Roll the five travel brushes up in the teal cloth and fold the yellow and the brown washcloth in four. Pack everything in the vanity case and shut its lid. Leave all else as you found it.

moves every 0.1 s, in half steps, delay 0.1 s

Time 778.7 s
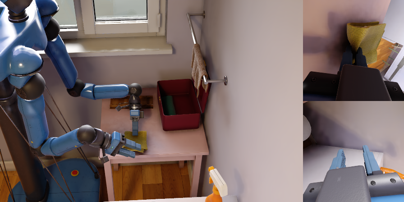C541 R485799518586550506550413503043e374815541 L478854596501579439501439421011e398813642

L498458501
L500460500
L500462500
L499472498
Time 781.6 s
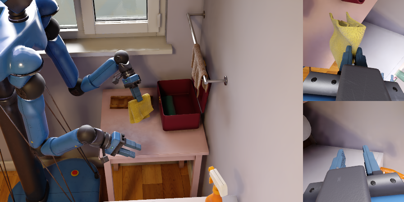C541 R485799518586550506550413503043e374815541 L484808611539579452550438439011e400813643

L513478534500472500500
L516478535501474502500
L520478538501474502500
L521480540501472502500
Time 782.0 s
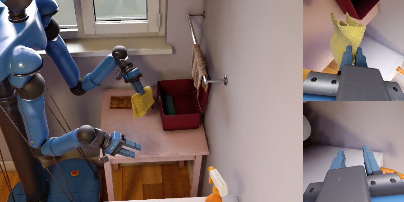C541 R485799518586550506550413503043e374815541 L488803618547579461562439451011e402812644

L523480541501472502500
L526478543502472501500
L526480545502472501500
L528482544501472502500
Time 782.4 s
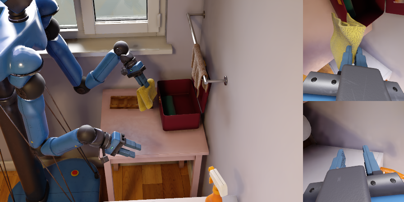C541 R485799518586550506550413503043e374815541 L493798628554580473572440465011e407810644

L530486544501472502500
L532488543502472499500
L533490545502472499500
L534494543501476502500
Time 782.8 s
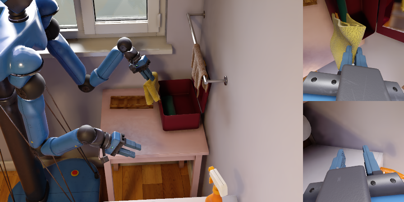C541 R485799518586550506550413503043e374815541 L500796638558580485578441480011e413808645

L536496542501478504500
L538498542501482504500
L542498541499484504500
L546498540500486506500
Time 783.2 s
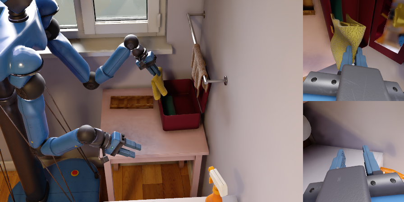C541 R485799518586550506550413503043e374815541 L509795647557582494582443493011e419805647

L550498539502486506500
L554498539502486506500
L556500541499486504500
L556500539499486504500
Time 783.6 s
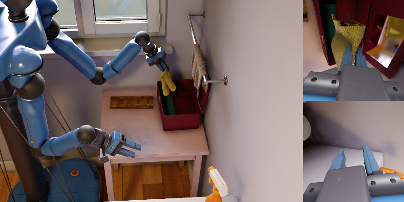C541 R485799518586550506550413503043e374815541 L520795656553585500585447502011e429799650

L553498536501486504500
L540498527501490504500
L525498516501494502500
L510498508
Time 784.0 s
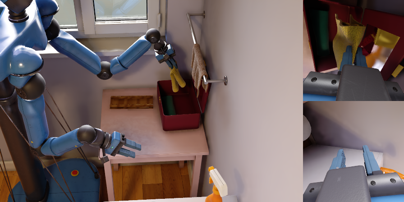C541 R485799518586550506550413503043e374815541 L531795663550587505586450509011e437792652

hold
hold
hold
hold
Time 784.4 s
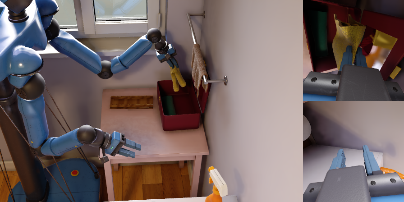C541 R485799518586550506550413503043e374815541 L531795663550586505586450510011e438791653

hold
L500500500
hold
hold
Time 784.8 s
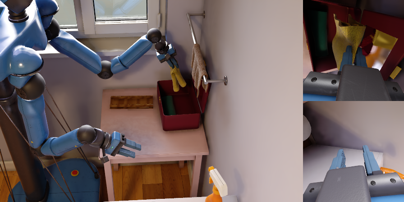C541 R485799518586550506550413503043e374815541 L532795663550586505586450510011e438791652

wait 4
L502504499
L506512500
L513522501501500502500
L519528501
L523532500
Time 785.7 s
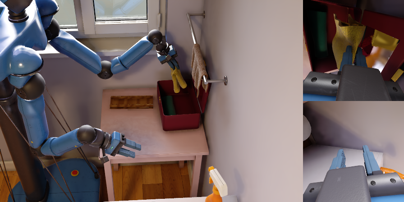C541 R485799518586550506550413503043e374815541 L533798663549587506586450509011e438791652

L523534500
L521534503499500502500
L521534503
L521534503
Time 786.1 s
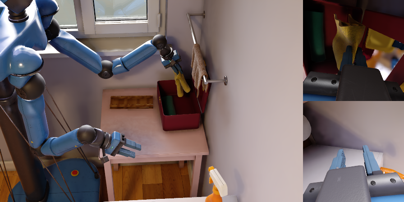C541 R485799518586550506550413503043e374815541 L538805663548587505587451509011e439790652

L523534502
L523532502501498502500
L523532502
L523534502
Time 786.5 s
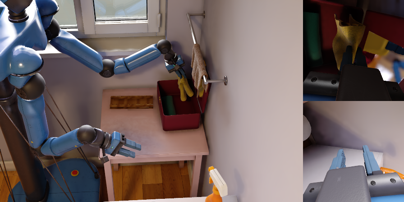C541 R485799518586550506550413503043e374815541 L543813664547588505587452510011e441788652

L522536505
L519536503
L517538502
L509536502
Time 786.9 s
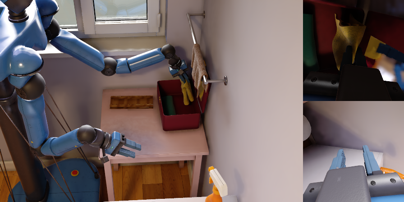C541 R485799518586550506550413503043e374815541 L548821665547588506588453510011e443786653

L496532501
L479528497499500498500
L467524494501500496500
L464524495
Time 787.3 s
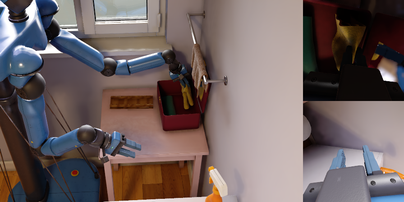C541 R485799518586550506550413503043e374815541 L548829665548588505587452510011e441788653

L464526495501500502500
L464528497499500504500
L466528497498500507500
L466530497499500511500
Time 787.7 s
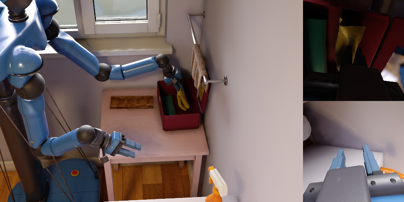C541 R485799518586550506550413503043e374815541 L540835664548588506587452510011e433795652

L466530497497500513500
L468532496498500517500
L472530497498500517500
L481522497497500513500
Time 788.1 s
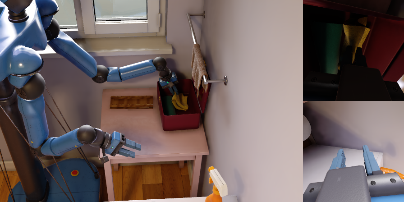C541 R485799518586550506550413503043e374815541 L532842663539592504591461510011e431797651

L487514497498500509500
L494506500
L498502501501500502500
hold
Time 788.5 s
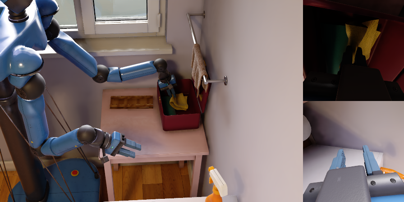C541 R485799518586550506550413503043e374815541 L529845662533594503594467511011e431797651

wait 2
L500498500500500500508
hold
L499500498500500500510
L499500498501502502503
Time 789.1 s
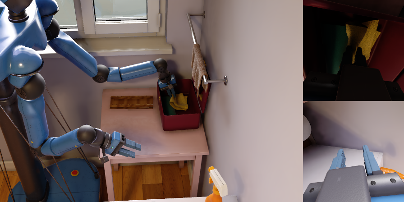C541 R485799518586550506550413503043e374815541 L529845663532595504594468511013e431797651

L498500501501502502503
hold
L498500501500500500510
hold
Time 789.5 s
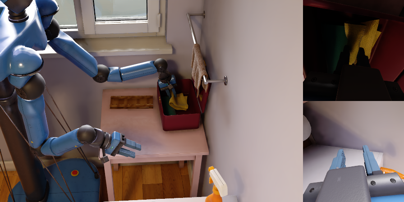C541 R485799518586550506550413503043e374815541 L529845663531595504594468510021e432796651

L496498499501500502515
L485492498
L474484497500500500503
L472470495499500496500
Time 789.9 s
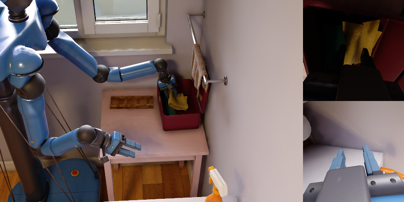C541 R485799518586550506550413503043e374815541 L528845662531595504595469510038e431797651

L474456497500500492500
L481448497501500489500
L484446496501500489503
L486446493501500489500
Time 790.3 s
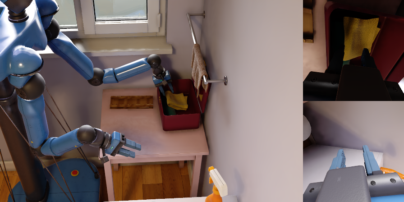C541 R485799518586550506550413503043e374815541 L522836662536593504593464510041e424802651

L487446491503502487500
L488446487502502485500
L489446482500500485500
L489448480501500487500
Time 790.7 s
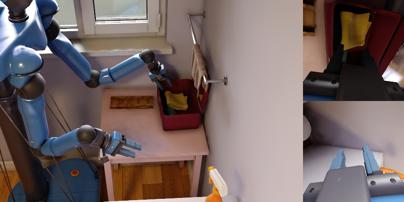C541 R485799518586550506550413503043e374815541 L519824659545589505589454509044e420804649

L490452480501502489503
L496464485502502491500
L497478490500500494500
L498490494
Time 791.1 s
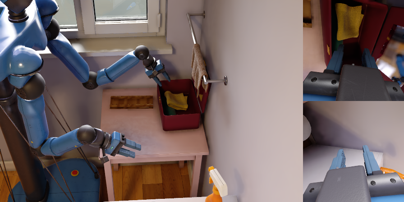C541 R485799518586550506550413503043e374815541 L517814655553585505584447508044e418805648

L499498498500500500503
hold
hold
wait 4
R505494509 L497490495501500496500
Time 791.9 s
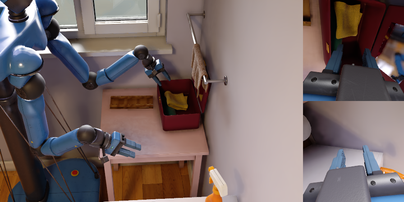C541 R485799518586550506550413503043e374815541 L517813655554584505584446508047e418805648

R514488521499500498500 L494476487502500491500
R525478539499500496500 L489460476501502487500
R534468551 L487446466501502481500
R541460560501500496500 L487438458501502479500
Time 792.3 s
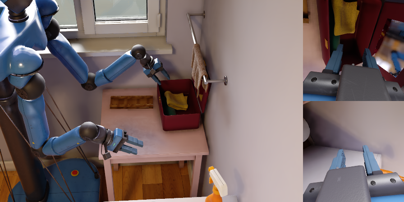C541 R488796523587549505549413503043e376816539 L516808652559581505580441507047e416806646

R543458561501500496500 L490436455501504479500
R543458559499500496500 L496434455502504477500
R542456557500500494503 L501434456502502477500
R542454557500500494500 L503434456502500477500
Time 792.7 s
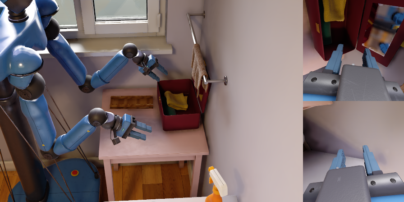C541 R498787536588546505546411503043e388816537 L514793642572569505569428504047e414808643

R542452555500498494500 L507432455502500477500
R542448555500498494500 L508434452502500477500
R543446553500500494500 L509434450500500477500
R540448549500500494500 L510438452500502477500
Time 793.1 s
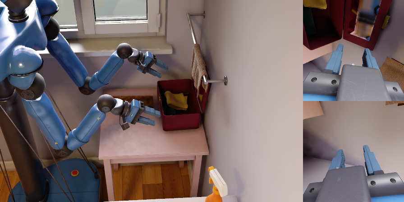C541 R507777548591542505542409503046e403813540 L515779632583555506555417503047e415807638

R537450544500500494500 L511442456503502479500
R527462532500500494500 L508456467502500483500
R516476521 L505472478499500490500
R506488509 L501486489
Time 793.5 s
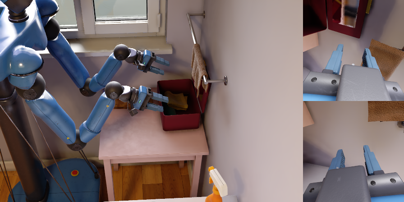C541 R515766557592538505538407503046e415809545 L517767623590542506542409502047e417805633

L501494496499500498500
R500500500 L500500500
hold
hold
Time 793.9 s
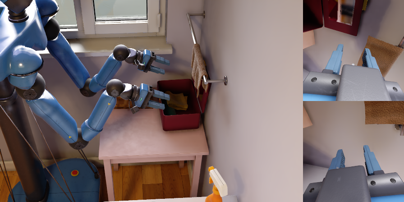C541 R516765559593538505537407503046e417808545 L517765621591540506540408503047e418805632

hold
R501492504501500498500 L499488498
R502482508500500494500 L502474493
R507468512501500489500 L505458488
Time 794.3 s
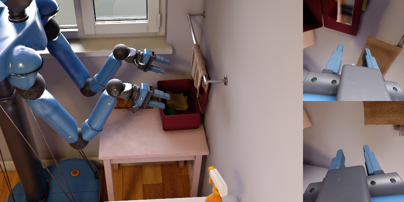C541 R516764559593536505536407502046e417808546 L517763621591540506540408503047e418804632

R513458519501500487500 L510446483
R518454522500498485500 L516438481
R522452521502498485500 L520438482
R527454522502500483500 L523442484
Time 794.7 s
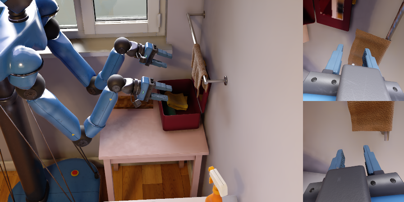C541 R520755563596527506527404502046e421807548 L520751617591540506540408503047e427798628

R530456521502500483500 L525444485
R532458520502500483500 L528448488
R534458520502500483500 L532452489
R539460521502500483500 L536456488
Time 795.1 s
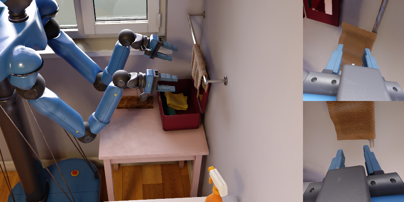C541 R527745568599514506514401501046e425804551 L526739614591540506540409503047e438788623

R543460520502500483500 L541458489
R548462518501500481500 L547462491
R554468517499500482500 L552470494
R557480512501500487500 L553486498
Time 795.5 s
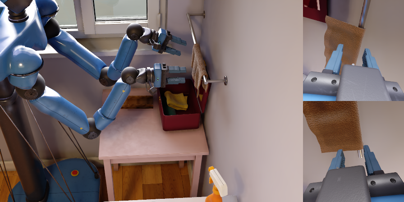C541 R537737572600501506501400500046e431800553 L536731612591541506540409503047e446778621

R553490506500500494500 L550502501500500500497
R540496502 L538512502
R525498502 L521512503
L509506502
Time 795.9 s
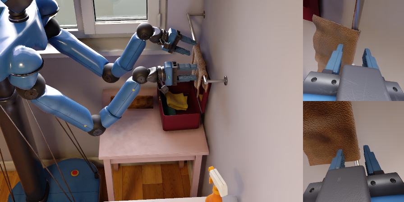C541 R548735573600497506497400500046e436796554 L546732612591541506541409503047e450773622

R500498500
hold
hold
hold
hold
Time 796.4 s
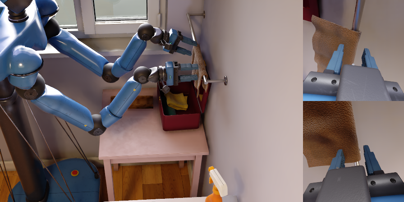C541 R548735573600497506497400500046e437795554 L547732612591541506540409503044e450774623

R502498499 L502502499
R506498500500500500497 L504502499
R513500501 L510504499
R519500501502500499500 L516506500500502500495
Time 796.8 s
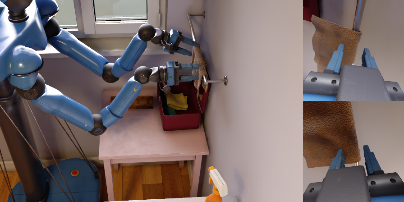C541 R550735574600497506497400500046e438795554 L548733612591541506540409503044e450774623

R523498500502500499493 L521510501
R523498502500500500488 L521510501500500500490
R521498501 L519508501
R517500502 L515508502500500500490
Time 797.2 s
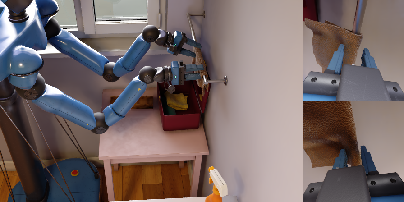C541 R555735574600497506497400499034e440793554 L552735612591541505541409502035e450773623

R513500501 L511506501
R509500502 L508504500
hold
hold
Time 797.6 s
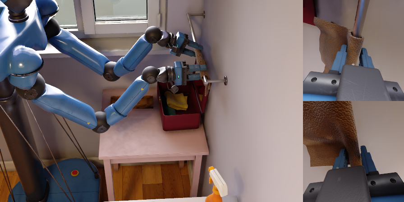C541 R557735574600496506497400499034e442791554 L555736613591541505541409502032e451772624

hold
hold
hold
hold
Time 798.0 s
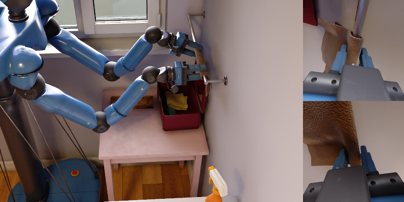C541 R557735574600496506497400499034e442791554 L555736613591541505541409502032e451772624

hold
hold
hold
hold
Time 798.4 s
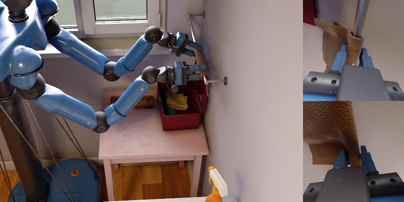C541 R557735574600497506497400499034e442791554 L555736613591541505541409502032e451772624

hold
hold
hold
hold
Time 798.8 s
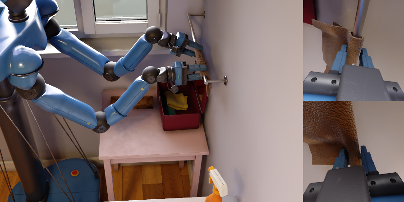C541 R557735574600497506497400499034e442791554 L555736613591541505541409502032e451772624

hold
hold
hold
hold
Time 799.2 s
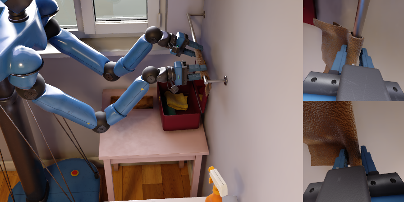C541 R557735574600497506497400499034e442791554 L555736613591541505541409502032e451772624

hold
hold
hold
R500502500 L498502501
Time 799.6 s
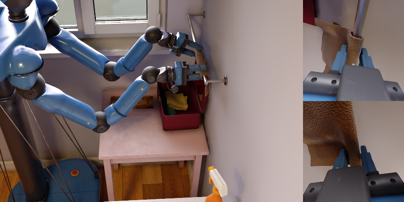C541 R557735574600497506497400499034e442791554 L555736613591541505541409502032e451772624

R500504500 L498504501
R500504500 L498504501
R502502499500500500497 L500504500
R506500500500500500508 L502502499
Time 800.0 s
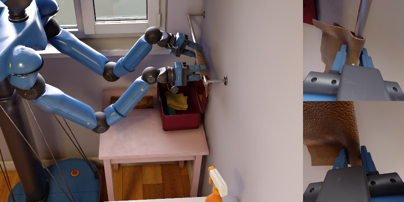C541 R557736574600496506496400499034e442791554 L554737613591541505541409502032e450773624

R508498500 L504502501
R510500499 L506502500
R511502501 L506502500
R509502502 L506502500
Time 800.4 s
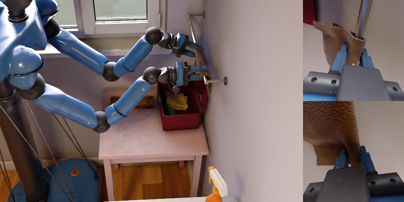C541 R559736574600496506496400499032e442791554 L555737613591541505541409502032e450773624

R506500500
R508500500 L504502501
R509500502 L506502500
R506502500
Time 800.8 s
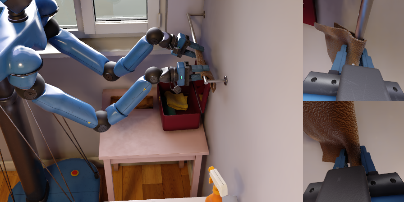C541 R560735574600496506496400499032e443790554 L556738613591541505541409502032e451773624

hold
R502502499
hold
hold
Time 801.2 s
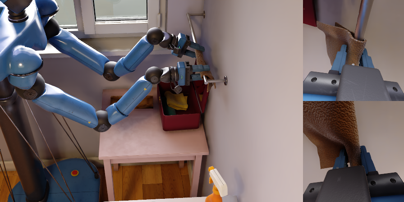C541 R561735574600496506496400499032e444790554 L556738613591541505541409502032e451772624

hold
hold
L502502499
hold
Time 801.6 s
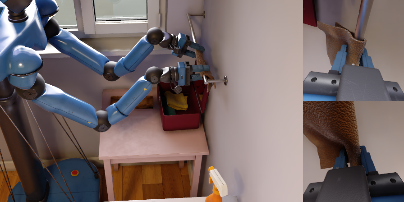C541 R561735574600496506496400499032e444790554 L556738613591541505541409502032e451772624

hold
hold
hold
hold
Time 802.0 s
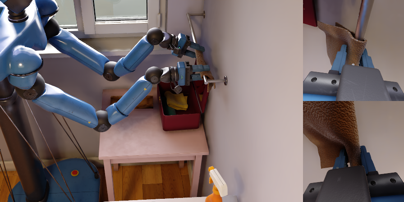C541 R561735574600496506496400499032e444790554 L556738613591541505541409502032e451772624

hold
hold
hold
hold
